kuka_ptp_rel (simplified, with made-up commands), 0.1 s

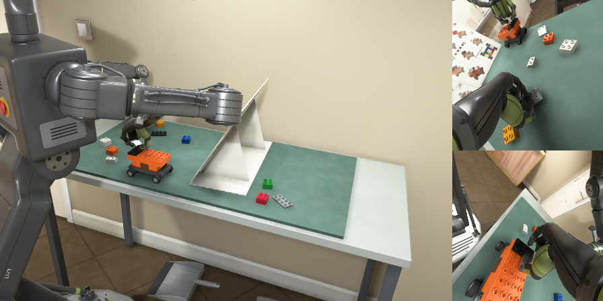R joints 79 30 -102 115 86 -41 -34, 326 32 100, 13 7 -99, -37 93 1, 12, tips 17 28 107, 18 64 108, 7 45 63, -10 43 56, -22 42 51. L joints 65 30 -67 33 103 -94 -117, 529 292 37, -1 1 -100, 43 90 1, 8, tips 18 -31 107, 18 -63 108, 7 -45 63, -10 -42 56, -22 -42 51. Torso joints 460. Base. Camera -330 -966 693, 66 60 -45, 69 -73 4

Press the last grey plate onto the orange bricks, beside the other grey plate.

R: PTP_REL {A1 0.16, A2 3.53, A3 0.12, A4 2.31, A5 -0.78, A6 0.08, A7 1.93}
R: GRIP(12.6)
R: SET_middle({middle_x 0.0, middle_y 0.0, middle_z 3.0})
R: SET_ring({ring_x 0.0, ring_y -2.0, ring_z 2.0})
R: SET_little({little_x 1.0, little_y -1.0, little_z 4.0})
L: PTP_REL {A1 -0.86, A2 1.83, A3 0.71, A4 6.47, A5 0.43, A6 0.95, A7 4.55}
L: GRIP(0.0)
